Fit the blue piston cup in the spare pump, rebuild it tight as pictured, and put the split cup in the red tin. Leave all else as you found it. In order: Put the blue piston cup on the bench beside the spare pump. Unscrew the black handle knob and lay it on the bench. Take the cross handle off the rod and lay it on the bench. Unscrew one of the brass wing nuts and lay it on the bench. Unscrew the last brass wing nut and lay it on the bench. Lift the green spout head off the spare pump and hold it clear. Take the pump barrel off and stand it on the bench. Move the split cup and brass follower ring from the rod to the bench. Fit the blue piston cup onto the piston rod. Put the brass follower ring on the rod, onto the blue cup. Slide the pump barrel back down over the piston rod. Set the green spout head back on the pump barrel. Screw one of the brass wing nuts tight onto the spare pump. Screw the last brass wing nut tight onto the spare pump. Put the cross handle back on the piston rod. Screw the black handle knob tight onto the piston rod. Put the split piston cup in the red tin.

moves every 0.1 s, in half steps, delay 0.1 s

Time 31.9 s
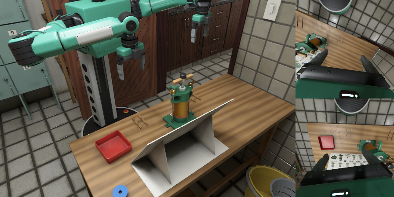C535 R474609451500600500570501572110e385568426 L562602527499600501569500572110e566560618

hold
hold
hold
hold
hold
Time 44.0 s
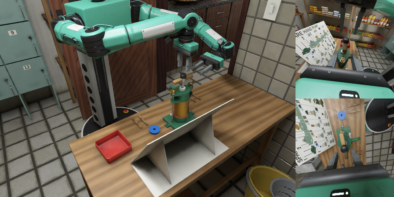C535 R532611464500600500446500584044e442570446 L550624476420526446445500583042e565600594

hold
hold
R498514500500504500500 L481502491
R500532498500508498500 L467504482
R500540498500508498500 L461506476502500500500
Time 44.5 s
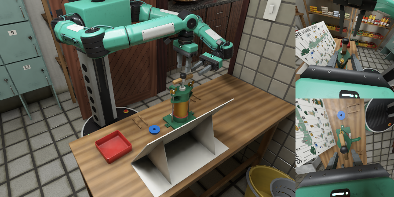C535 R532615464500600500449501586044e441572445 L547625474420526446445500583042e564601593

R498538498 L463506476
R498530500500502500500 L469506482
R496522500 L477504487
R496512502 L486502493
hold
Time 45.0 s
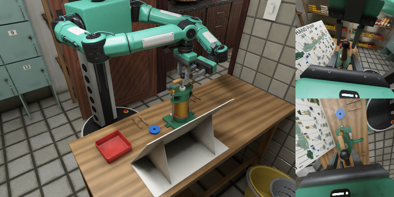C535 R532623463500600500451500587044e441576445 L540627470419526447445499583042e563602590

hold
R498498500500500500476 L498498502500500500467
hold
hold
hold
